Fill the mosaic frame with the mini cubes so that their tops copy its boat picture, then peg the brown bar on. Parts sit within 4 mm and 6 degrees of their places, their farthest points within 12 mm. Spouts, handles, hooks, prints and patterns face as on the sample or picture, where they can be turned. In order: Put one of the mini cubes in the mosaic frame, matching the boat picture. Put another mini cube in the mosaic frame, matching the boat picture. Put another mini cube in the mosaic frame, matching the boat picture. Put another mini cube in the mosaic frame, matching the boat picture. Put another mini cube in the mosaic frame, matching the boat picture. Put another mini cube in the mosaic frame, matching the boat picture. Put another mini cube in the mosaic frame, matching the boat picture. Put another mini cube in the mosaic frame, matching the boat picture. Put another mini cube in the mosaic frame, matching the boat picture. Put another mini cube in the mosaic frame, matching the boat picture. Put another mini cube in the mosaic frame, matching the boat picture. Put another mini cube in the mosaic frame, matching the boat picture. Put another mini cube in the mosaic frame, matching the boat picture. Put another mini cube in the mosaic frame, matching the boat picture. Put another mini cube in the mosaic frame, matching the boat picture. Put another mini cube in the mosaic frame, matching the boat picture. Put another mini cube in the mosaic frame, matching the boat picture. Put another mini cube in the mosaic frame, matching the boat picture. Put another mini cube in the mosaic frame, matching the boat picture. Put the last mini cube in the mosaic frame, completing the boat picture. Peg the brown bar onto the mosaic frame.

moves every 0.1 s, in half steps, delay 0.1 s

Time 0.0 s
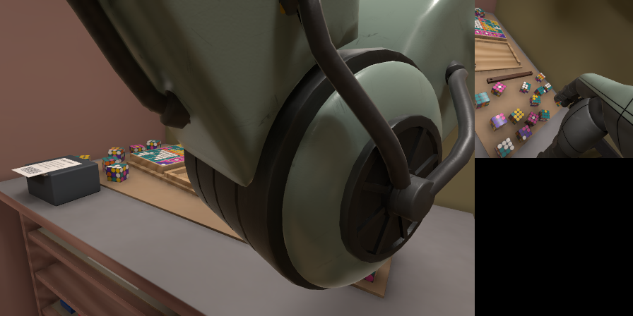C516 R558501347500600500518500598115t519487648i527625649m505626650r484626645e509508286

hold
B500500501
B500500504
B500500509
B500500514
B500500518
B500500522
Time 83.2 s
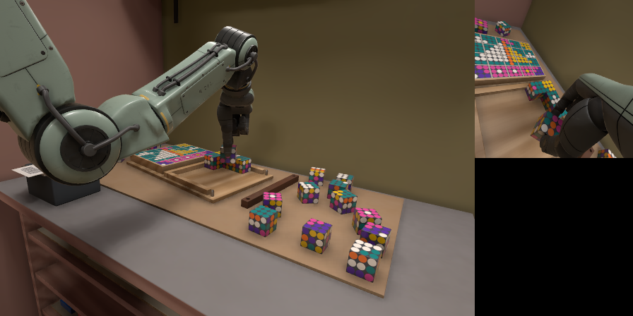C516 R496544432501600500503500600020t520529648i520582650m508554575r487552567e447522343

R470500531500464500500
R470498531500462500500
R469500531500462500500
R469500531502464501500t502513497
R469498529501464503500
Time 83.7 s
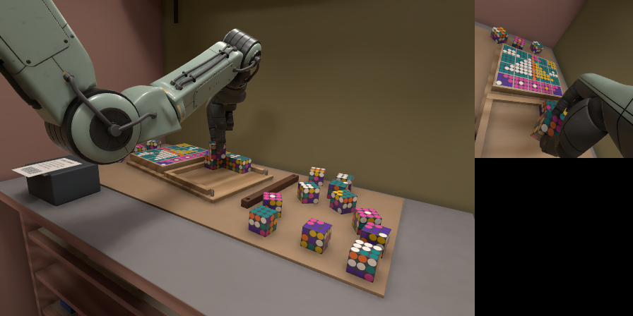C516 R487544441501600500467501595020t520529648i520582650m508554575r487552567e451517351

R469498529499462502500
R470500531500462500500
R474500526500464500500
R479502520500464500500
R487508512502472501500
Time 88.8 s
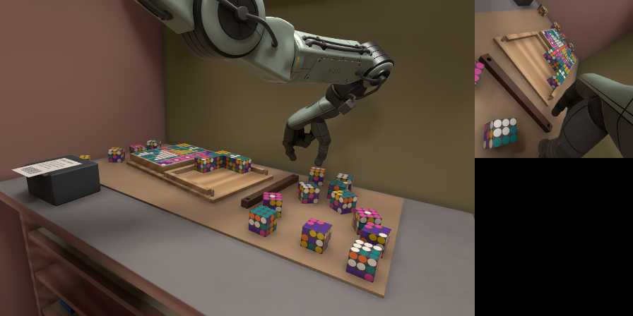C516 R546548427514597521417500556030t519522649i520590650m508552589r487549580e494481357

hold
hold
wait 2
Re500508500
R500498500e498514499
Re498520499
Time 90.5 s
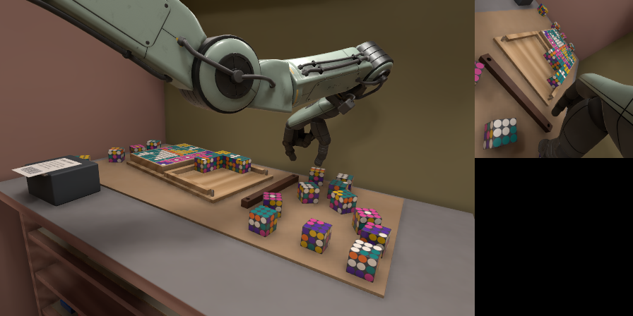C516 R546548427514597521417500556030t519522649i520590650m508552589r487549580e493499357

Re505528504
Re505528504
Re505528504
Re505528504
Re507528505
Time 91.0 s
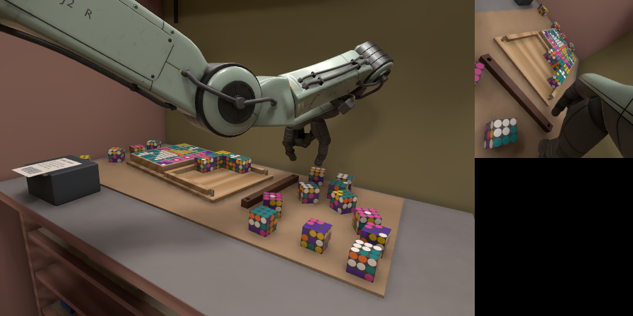C516 R546548427514597521417500556030t519522649i520590650m508552589r487549580e494508358

Re507528505
Re507526505
Re507524505
Re505518504
R500500500e504512501
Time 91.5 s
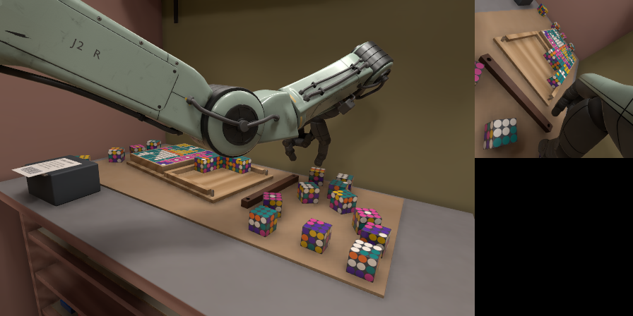C516 R546548427514597521417500556030t519522649i520590650m508552589r487549580e496515359

Re504508501
R500502500
hold
hold
hold
R514502493503498499500
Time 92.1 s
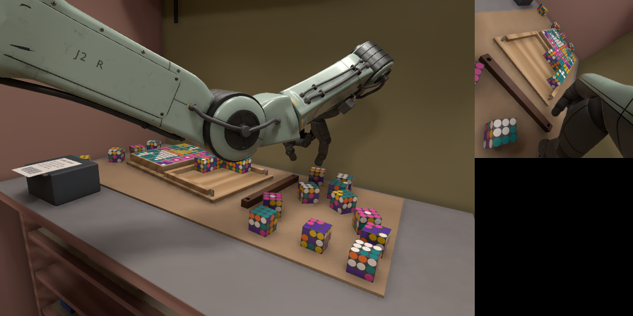C516 R546548427514597521417500556030t519522649i520590650m508552589r487549580e497517359

R530502484503496497500
R550502472506496496500
R561504464506498496500
R561516464506498496500
R556528468507496494500
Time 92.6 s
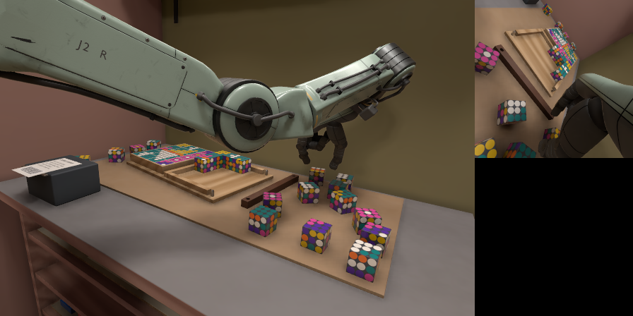C516 R556549422516596525416500554030t519522649i520590650m508552589r487549580e502511355

R541528478506498496500
R524520488503498497500
R511510494
hold
hold
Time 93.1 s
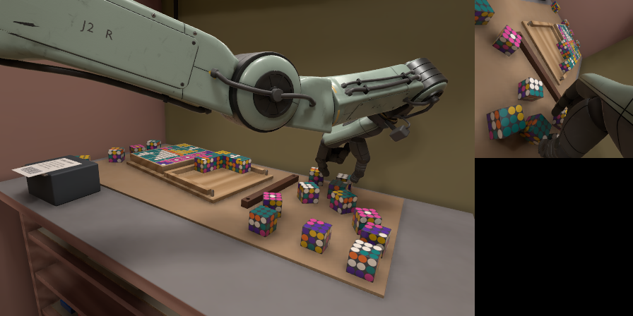C516 R566554416517594529415500552030t519522649i520590650m508552589r487549580e507504352

hold
hold
hold
R499500502
hold
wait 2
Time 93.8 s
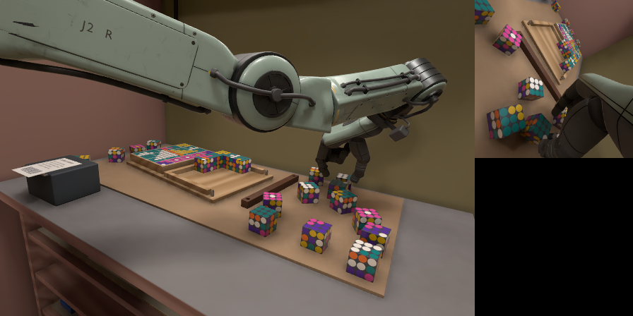C516 R566554417518594529415500552030t519522649i520590650m508552589r487549580e507504352

R500506500
R500514500
R500524500
R500528500t500502500i499497499
R500522500t500505500i500494499
R500516500i500495500
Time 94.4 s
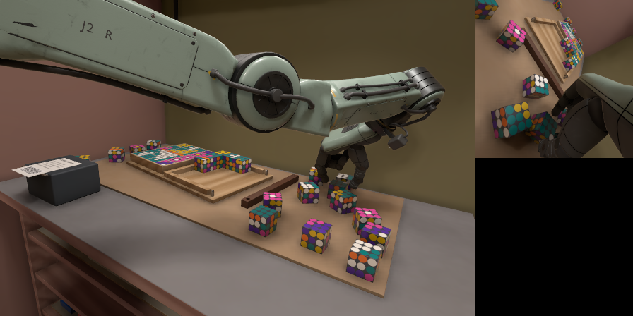C516 R566559417518594529415500552029t519522649i520589650m508552589r487549580e507504352

Rt500504500i500496500
R497502501t500504500i500496500
hold
R500500500t500501500i500498500
Rt500506499i500493499m500500498r500500498
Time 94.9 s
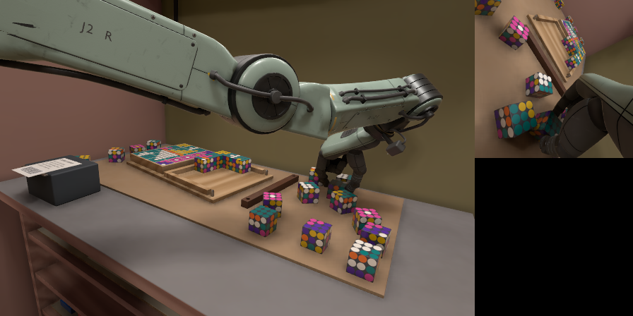C516 R566561417518594529415500552021t519528649i520584650m508552589r487549580e506505352

Rt501511498i501489498m501500496r500500496
Rt501512497i501488497
R500494500t501514497i502487497m500500496r500500497
R498484499m500500496r500500497
R500470500m500500496r500500497
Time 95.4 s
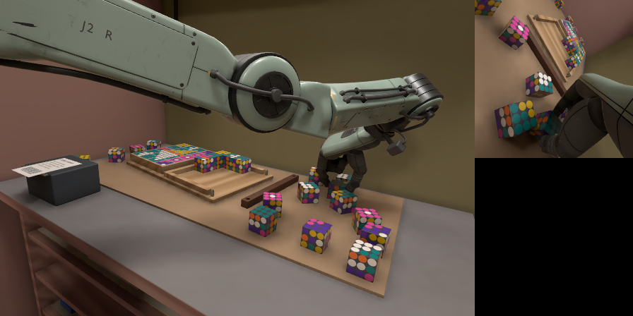C516 R566561417518594529415500552020t520529648i520582650m508552585r487549575e507504352

R500462500m500500496r500500497
R500454500m500500496r500501497
R497452501500502500500
R490454503500508500500m500501497r500501497
R481462505500514500500
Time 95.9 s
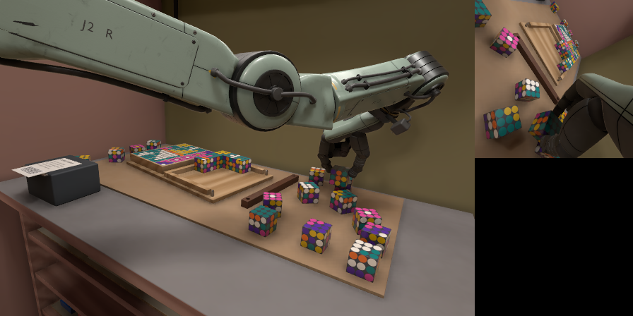C516 R566550417518594529415500553020t520529648i520582650m508552578r487550571e507504352

R471474508500518500500
R462488509500522500500m500501499r500502499
R462498509500522500500
R470500505502518501500
R481500503501512503500
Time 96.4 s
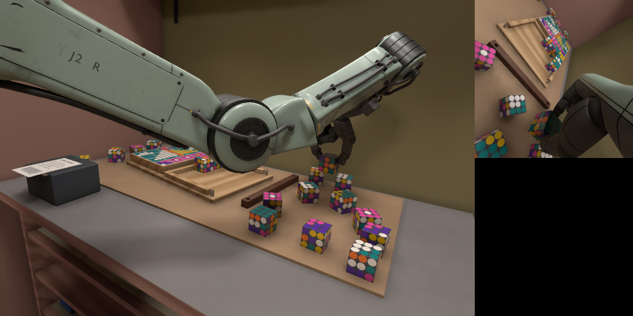C516 R558544418524594525426501567020t519529648i520582650m508554576r487552568e499520351

R493500502499506502500
R500500500500502500500
R500500500
hold
hold
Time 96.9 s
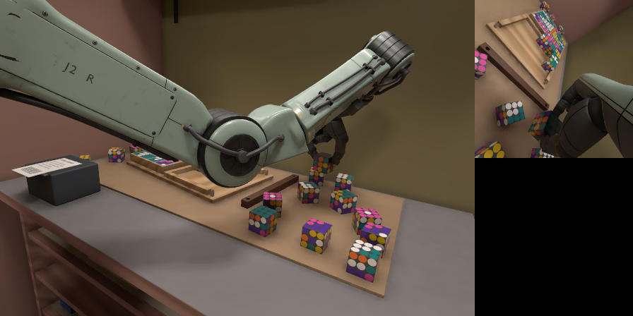C516 R556544419525594524430500571021t519529648i520582650m508554575r487552568e497524351

R500500500
hold
R500500500e498496499
Re496492499
Re494488498
R498502499e494486498
Re493484497
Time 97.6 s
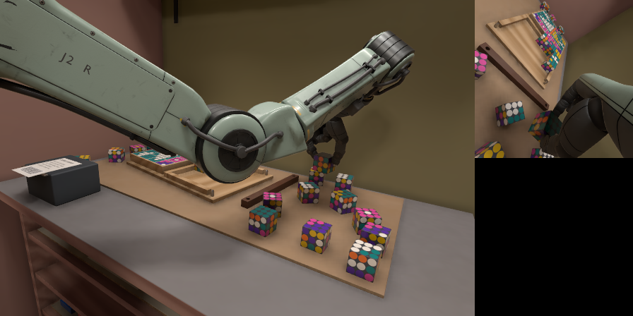C516 R556544419525594524430500571021t519529648i520582650m508554575r487552568e496522351

Re493484497
Re493480497
R500500500e493478497
Re493474497
Re491474496
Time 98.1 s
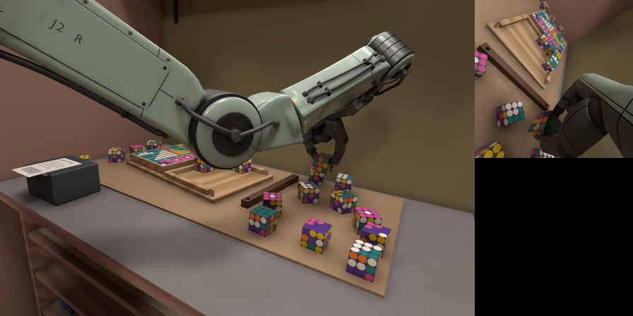C516 R556544419524594524430500571021t519529648i520582650m508554575r487552568e494517350

Re491472496
Re493472497
Re493472497
Re493472497
Re493470497
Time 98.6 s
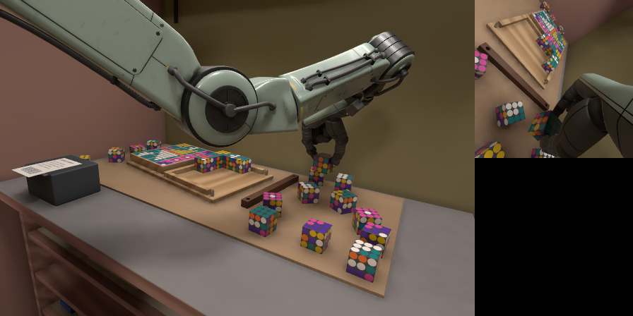C516 R556544419524594524430500571021t519529648i520582650m508554575r487552568e492509349

Re494468498
Re494468498
Re494468498
Re494466498
Re496464499
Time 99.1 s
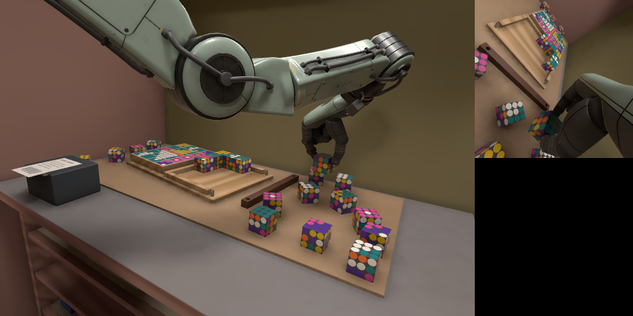C516 R556544419524594524430500571021t519529648i520582650m508554575r487552568e491500348

Re496464499
Re498464499
R500498500e498462499
Re498468499
Re500476500
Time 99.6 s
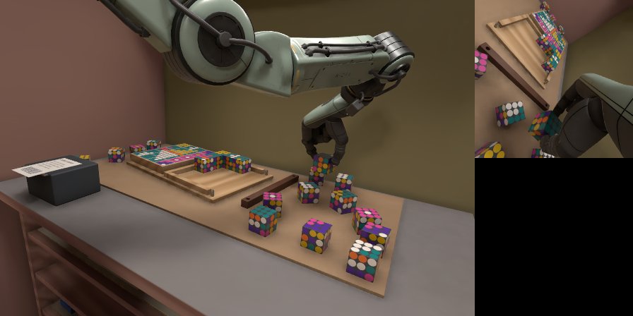C516 R556544419524594524430500571021t519529648i520582650m508554575r487552568e490489347

Re500480500
R500496500e500482500
Re500486500
hold
hold
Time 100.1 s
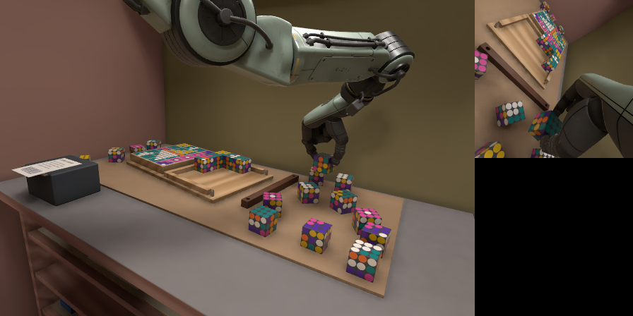C516 R556544419525594524430500571021t519529648i520582650m508554575r487552568e490484347

hold
R497498501500502500500
R486498503500512500500
R471498508500522500500
R455500510500528500500
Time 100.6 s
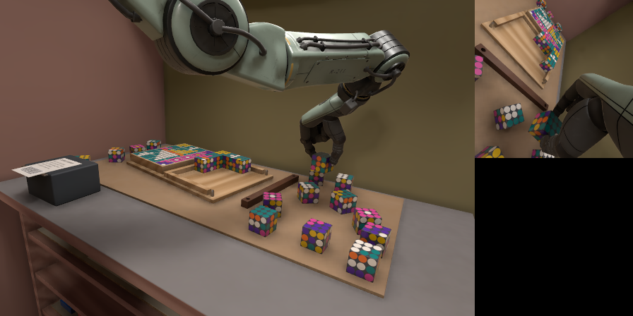C516 R554544419526594522434500575021t519529648i520582650m508554575r487552568e488486347

R446500511500530500500
R438500514500530500500
R429500515500532500500
R420500518500534500500
R413500519500536500500
